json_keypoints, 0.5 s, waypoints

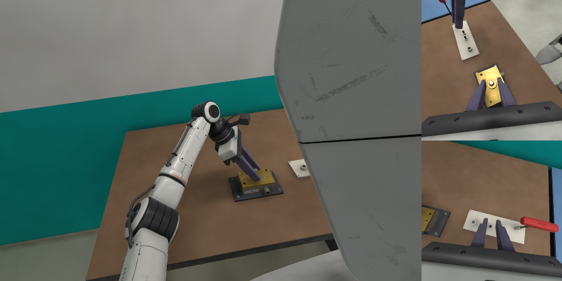R 535 -334 94, 50 1 -86, 1 -100 0, 24. L 529 -82 66, -19 -51 -84, -94 35 0, 33. Base. Camera 76 136 586, 78 -15 -61, -24 -97 -8
{"right": {"points": [474.9, -335.1, 197.6, 535.0, -312.5, 93.9, 535.6, -356.3, 93.9]}, "left": {"points": [552.7, -21.5, 166.9, 504.6, -73.1, 66.3, 554.1, -91.8, 66.1]}, "base": [0.0, 0.0, 0.000]}

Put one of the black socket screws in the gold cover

{"right": {"points": [475.1, -335.2, 187.6, 535.1, -312.5, 83.9, 535.8, -356.3, 83.9]}, "left": {"points": [552.7, -20.6, 182.9, 500.3, -70.5, 82.3, 558.3, -92.4, 82.1]}, "base": [-0.1, 0.0, 0.000]}
